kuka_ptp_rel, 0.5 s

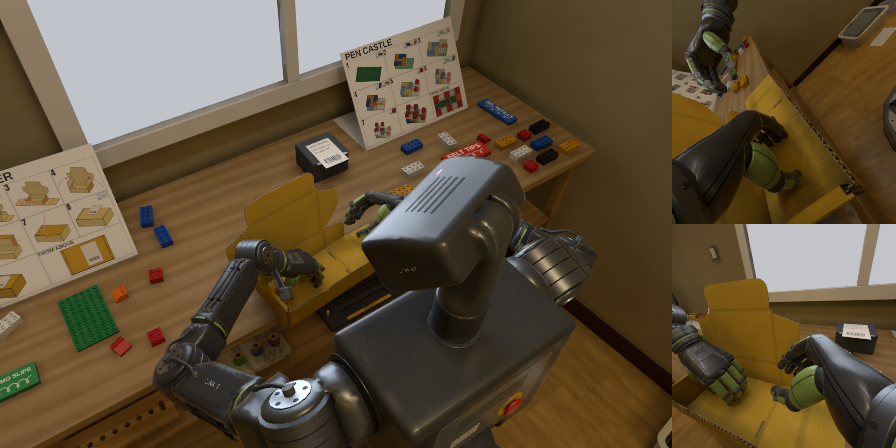R joints 16 50 -25 99 95 -33 1, 504 -189 116, 9 75 -65, 95 13 27, 26, tips 15 26 124, 21 67 125, 4 68 126, -13 68 122, -27 70 109. L joints 54 20 -70 79 79 -57 -46, 478 -21 18, 8 -1 -100, 2 100 -1, 54, tips 18 -12 124, 21 -81 126, 4 -82 125, -13 -81 122, -27 -84 109. Torso joints 405. Base. Camera -212 334 1082, 57 -37 -73, -55 -84 0

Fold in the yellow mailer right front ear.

R: PTP_REL {A1 -2.64, A2 0.93, A3 -3.56, A4 20.22, A5 -47.72, A6 -8.72, A7 33.86}
L: PTP_REL {A1 0.00, A2 -0.03, A3 0.02, A4 -0.10, A5 0.07, A6 -0.01, A7 -0.10}
L: GRIP(52.8)
L: SET_thumb({thumb_x -3.0, thumb_y -0.4, thumb_z 0.0})
L: SET_index({index_x -0.5, index_y 0.7, index_z -0.9})
